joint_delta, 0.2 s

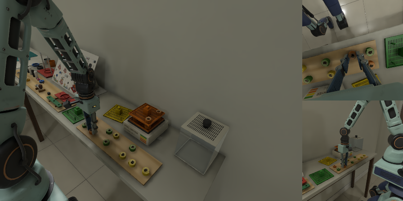R joints -31 23 -2 128 1 29 29, 354 183 839, 0 0 -100, 1 100 0, 29. Torso joints 314. Base. Camera 43 -376 1401, 69 49 -54, 62 -78 8

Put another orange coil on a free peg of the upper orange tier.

R502480499495499525498499 B500500500
